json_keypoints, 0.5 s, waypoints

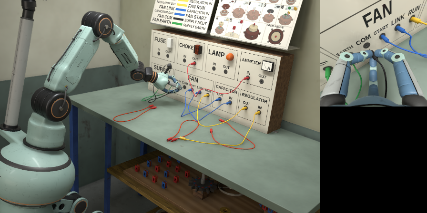R 666 -41 92, 86 -33 -39, -51 -54 -67, 7, tips 0 -11 144, 10 5 145, -11 5 146. Base. Camera -693 -1259 630, 67 66 -34, 72 -69 7
{"arm": {"points": [562.7, -1.4, 138.9, 672.6, -33.8, 100.8, 658.7, -48.4, 82.8], "thumb": [0.0, -11.4, 143.7], "index": [9.9, 5.0, 145.3], "middle": [-11.1, 4.9, 145.6]}, "base": [0.0, 0.0, 0.000]}

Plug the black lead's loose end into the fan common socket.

{"arm": {"points": [576.2, 2.3, 138.7, 684.0, -34.8, 99.6, 671.5, -47.1, 83.8], "thumb": [0.0, -11.9, 143.7], "index": [-8.6, 2.4, 135.8], "middle": [8.8, 1.9, 134.7]}, "base": [0.3, -0.1, -0.001]}
